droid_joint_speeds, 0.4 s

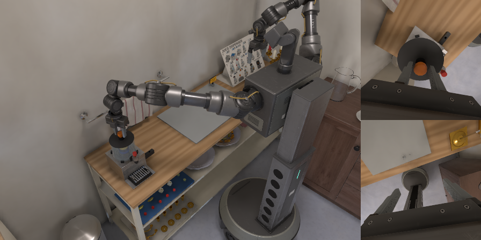R joints 149 29 -121 132 -56 38 -169, 372 -200 1175, 0 0 -100, 0 -100 0, 110. L joints 118 55 -148 52 -72 33 -157, 495 689 1007, 0 0 -100, -88 -47 0, 41. Torso joints 752. Base. Camera -619 1095 2094, 61 -44 -66, -61 -79 -4

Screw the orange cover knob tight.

[0.00, 0.00, 0.00, 0.00, 0.00, 0.00, 0.00, 0.00, -0.14, 0.05, 0.37, -0.14, -0.23, -0.19, 1.29, 0.63, 0.000, 0.000, 0.000, 0.000]
